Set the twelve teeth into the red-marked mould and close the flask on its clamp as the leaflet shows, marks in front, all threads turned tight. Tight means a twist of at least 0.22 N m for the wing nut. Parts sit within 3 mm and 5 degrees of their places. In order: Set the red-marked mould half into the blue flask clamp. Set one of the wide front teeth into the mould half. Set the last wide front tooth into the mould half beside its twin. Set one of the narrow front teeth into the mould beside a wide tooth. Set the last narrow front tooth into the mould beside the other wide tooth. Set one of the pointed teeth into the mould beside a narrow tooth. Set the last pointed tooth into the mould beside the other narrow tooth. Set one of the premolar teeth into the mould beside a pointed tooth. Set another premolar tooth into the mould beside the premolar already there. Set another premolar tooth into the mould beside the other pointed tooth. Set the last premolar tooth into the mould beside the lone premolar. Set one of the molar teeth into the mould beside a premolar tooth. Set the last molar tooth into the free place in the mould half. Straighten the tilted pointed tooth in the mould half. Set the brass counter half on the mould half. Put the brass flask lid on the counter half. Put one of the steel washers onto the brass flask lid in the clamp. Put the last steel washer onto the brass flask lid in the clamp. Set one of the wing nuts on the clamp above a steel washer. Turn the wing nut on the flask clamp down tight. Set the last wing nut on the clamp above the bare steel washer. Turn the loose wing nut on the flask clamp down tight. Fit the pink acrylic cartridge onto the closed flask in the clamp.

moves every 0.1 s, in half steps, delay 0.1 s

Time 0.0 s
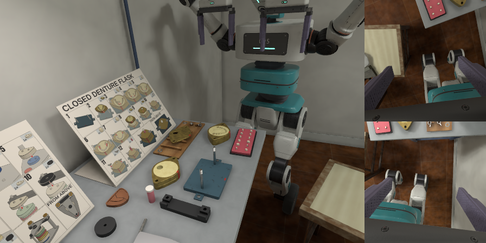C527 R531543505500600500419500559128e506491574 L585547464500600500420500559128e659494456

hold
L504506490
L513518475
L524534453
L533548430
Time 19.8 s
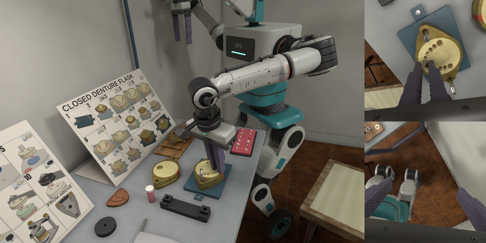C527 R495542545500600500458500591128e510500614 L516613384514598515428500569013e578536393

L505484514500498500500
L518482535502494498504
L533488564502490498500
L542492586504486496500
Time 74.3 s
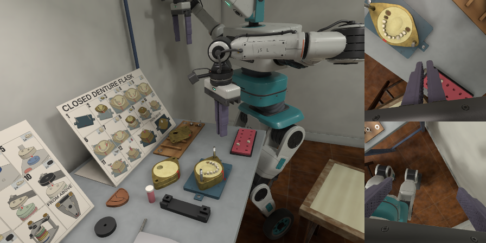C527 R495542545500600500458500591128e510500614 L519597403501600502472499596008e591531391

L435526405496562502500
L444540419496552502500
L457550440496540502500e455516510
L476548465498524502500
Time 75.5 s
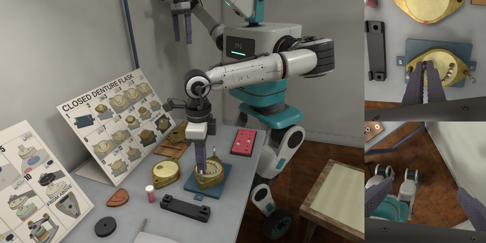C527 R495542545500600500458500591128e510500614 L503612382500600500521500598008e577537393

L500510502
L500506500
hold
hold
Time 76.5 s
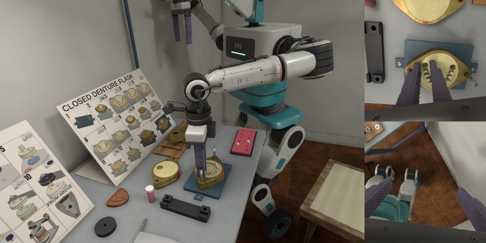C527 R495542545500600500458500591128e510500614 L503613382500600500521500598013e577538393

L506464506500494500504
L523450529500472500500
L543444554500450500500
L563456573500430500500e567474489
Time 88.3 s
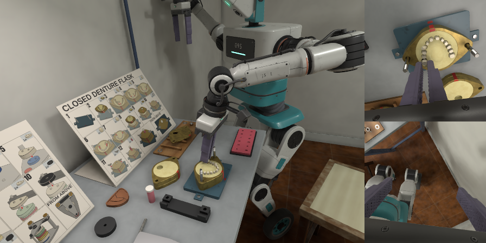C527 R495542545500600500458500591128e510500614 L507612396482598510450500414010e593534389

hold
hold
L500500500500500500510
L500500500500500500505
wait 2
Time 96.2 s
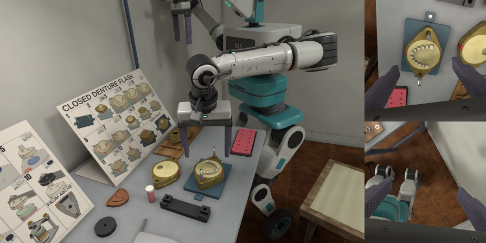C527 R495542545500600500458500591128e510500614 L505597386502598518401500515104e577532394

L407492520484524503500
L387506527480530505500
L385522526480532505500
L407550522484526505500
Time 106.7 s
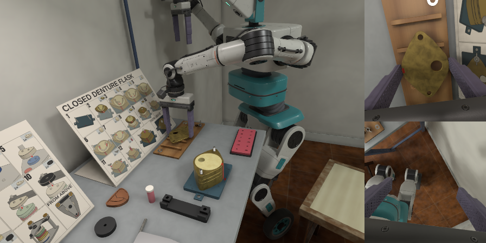C527 R495542545500600500458500591128e510500614 L485619450499600499409500542092e548531414

L500464498
L507442482
L514426463
L525432437e548472468
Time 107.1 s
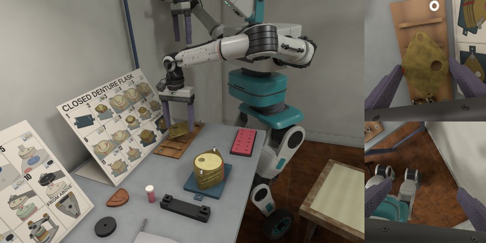C527 R495542545500600500458500591128e510500614 L487607446499600499409499542092e553526411

L534448414e558480461
L539468400e562492457
L539480394500500498500e564502457
L539490392e560510461
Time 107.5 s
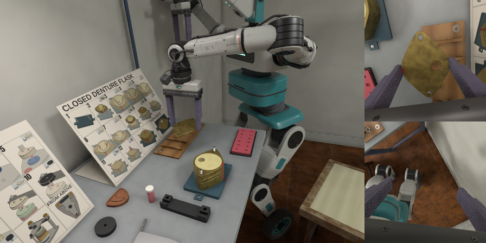C527 R495542545500600500458500591128e510500614 L495599425499600500409499542092e566524402

L541496392e558510467
L541500394e555514471
L541500396e549516474
L537504404500500498500e539514482
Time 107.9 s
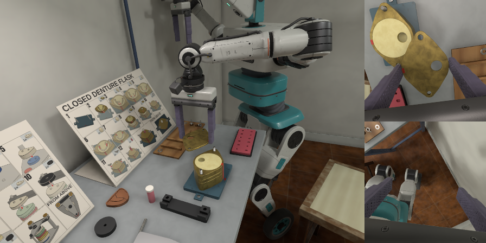C527 R495542545500600500458500591128e510500614 L505599398499600500409500542092e579528395

L530504419e529512487
L521506443e520512491
L514506467e512506495
L507502484e506502498
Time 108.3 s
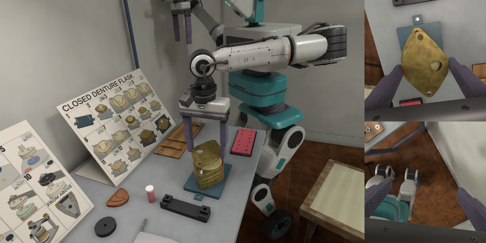C527 R495542545500600500458500591128e510500614 L509601387500600500410500543092e584530392

L500498496e502500500
Le500496502
hold
hold
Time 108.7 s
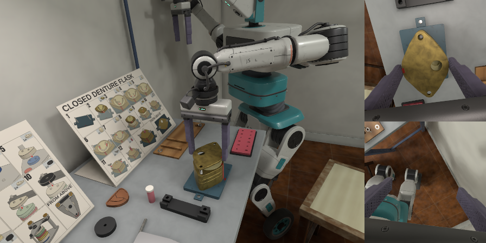C527 R495542545500600500458500591128e510500614 L509601387500600500409500542092e584530393

L500506500502500502500
L500514500502500504500
L500516500
L500512500
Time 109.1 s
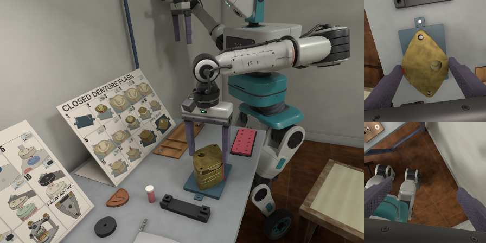C527 R495542544500600500458500591128e510500614 L509604387498600501409498542092e585531392

L500506500
hold
hold
L500502500
L500506500
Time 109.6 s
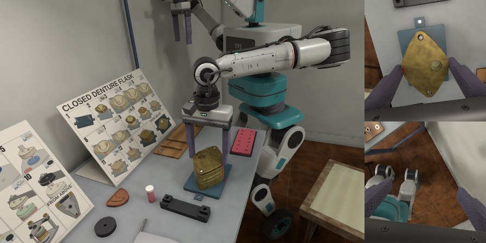C527 R495542545500600500458500591128e510500614 L509605387498600501409498542092e585532392

L500508500
L500506502
L500504502
hold
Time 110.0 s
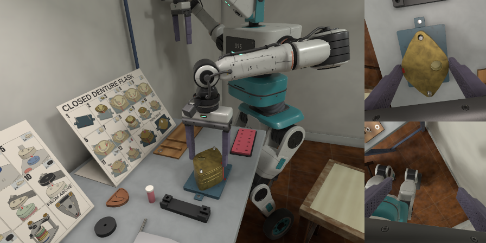C527 R495542545500600500458500591128e510500614 L509606387499600500410499543092e584532392

hold
L500498500500500500500
hold
hold
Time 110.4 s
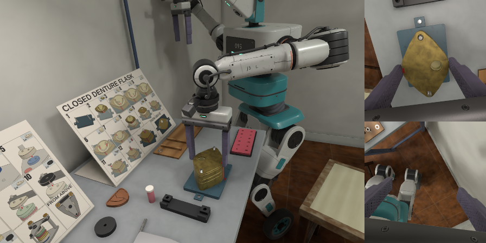C527 R495543545500600500458500591128e510500614 L509606387499600500410499543092e584532392

hold
L500500500500500500512
hold
hold
hold
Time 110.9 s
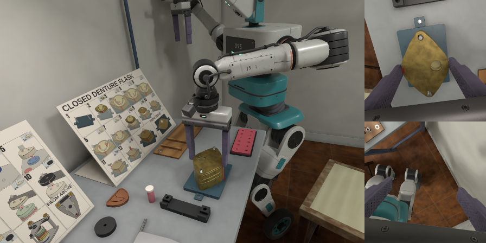C527 R495542545500600500458500591128e510500614 L509606387499600500410499543095e584532392

hold
hold
L500494500
L498478502502500502500
L485464515502500502460
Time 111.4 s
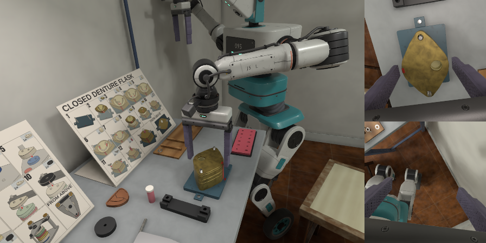C527 R495542545500600500458500591128e510500614 L509605387499600500410499543104e584532392

L458460540500500500460
L433462563498500500460
L416476576498500498460e416478542
L410490584500500498460e405484551
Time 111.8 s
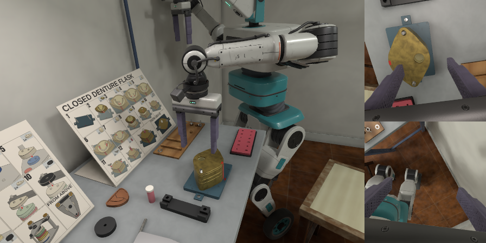C527 R495542545500600500458500591128e510500614 L495597399499600500410499543057e571527398

L408500586500500500471e405496557
L408512584500500500500e407508564
L412530582e413520568
L422548572
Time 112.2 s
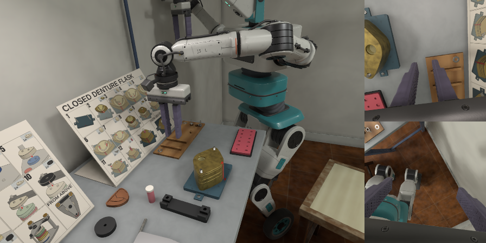C527 R495542545500600500458500591128e510500614 L478598416500600500409500542028e550529413

L441570553
L462574532
L481560513
L494538504
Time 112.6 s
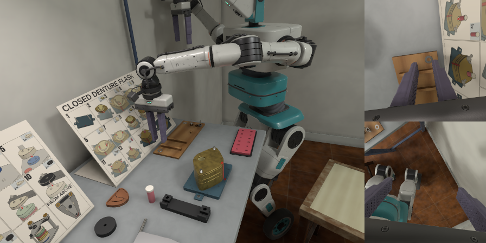C527 R495542545500600500458500591128e510500614 L467613427500600500409500543028e541538421

L500518498
hold
hold
hold
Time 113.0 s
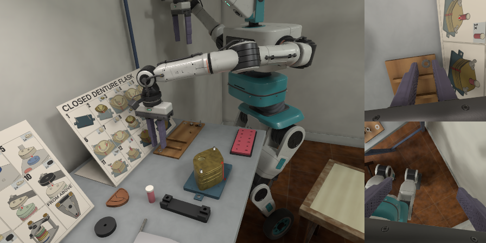C527 R495542545500600500458500591128e510500614 L466616427500600500410499543028e541539420

L498510502
L498520504
L498524504
L500520502
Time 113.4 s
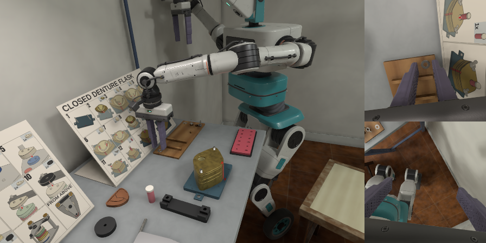C527 R495542545500600500458500591128e510500614 L466620427499600500410499543028e540541421

L500514500
L500510498500500500472
Le498494504
hold
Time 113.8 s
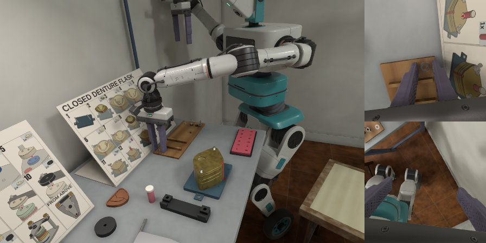C527 R495542545500600500458500591128e510500614 L466621427500600500410499543028e540541421

hold
L500500500
L500486500
L500468500
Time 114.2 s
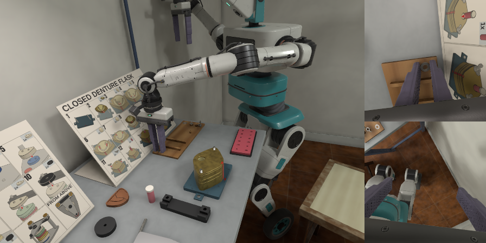C527 R495542545500600500458500591128e510500614 L466621427500600500410500543019e540541421

L504444492
L515430481
L532428456
L547438432500500498500
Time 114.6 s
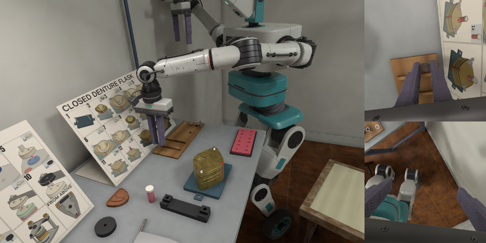C527 R495542545500600500458500591128e510500614 L469607422499600500410499543019e545534417

L558456415e556472451
L564474409e563480449
L567488407e567494449
L567498405e562500455
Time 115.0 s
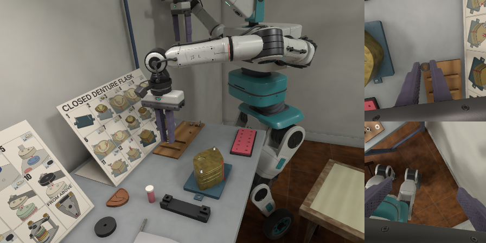C527 R495543545500600500458500591128e510500614 L481600405499600500410499543019e559530405

L567500403e560502461
L565502407e556504467
L558506417
L550506428
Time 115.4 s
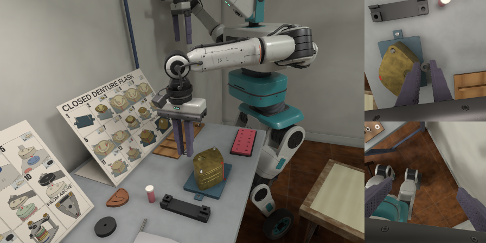C527 R495542545500600500458500591128e510500614 L496600384500600500410500543019e571531397

L536508450
L522508469
L509506484
hold
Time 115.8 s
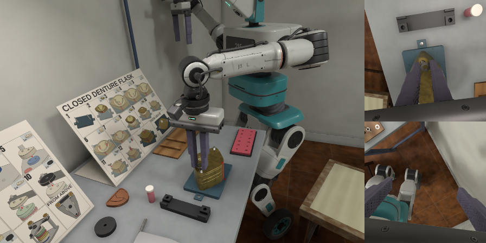C527 R495542545500600500458500591128e510500614 L503602374500600500410500543019e575533395

L500500500
hold
hold
L500504500
L500510500
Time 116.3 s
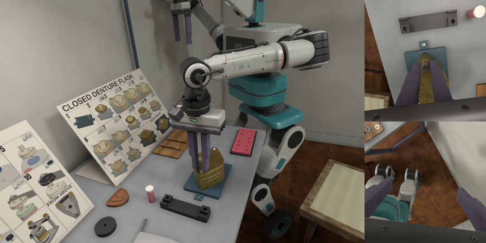C527 R495542545500600500458500591128e510500614 L503602374500600500410500543019e575533395

L500512500
L500510500
L500508500
L500508500
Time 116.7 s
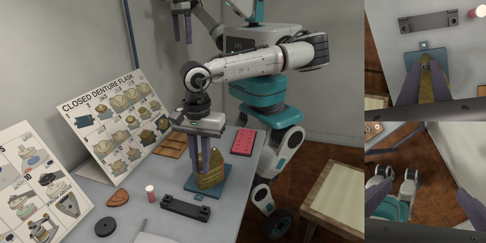C527 R495542545500600500458500591128e510500614 L503605374500600500409500543019e575534395

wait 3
L500500500500500500510
L500500500500500500509
hold
hold
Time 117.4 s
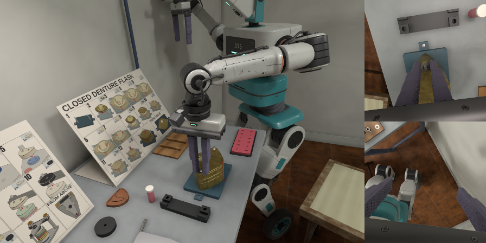C527 R495542545500600500458500591128e510500614 L503605374500600500409500543022e575534395

hold
hold
L498494506
L497482514500502500500
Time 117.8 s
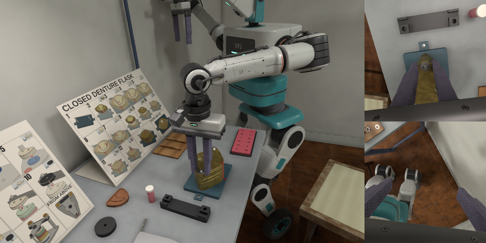C527 R495542545500600500458500591128e510500614 L503605374500600500409500542028e575534395

L494478538500508500500
L490484574500514500500e506478504
L487492601500520500500
L486494617500522500500
